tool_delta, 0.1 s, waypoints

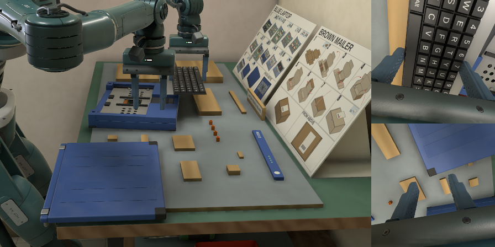R -70 365 1026, 0 100 0, -100 0 2, 48. L 19 401 1377, 0 100 0, -100 0 -6, 88. Base. Camera 506, 1 37 93, 100 -3 0

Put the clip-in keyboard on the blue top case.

R500500500500499500500 L506526500500500493485 B500500500
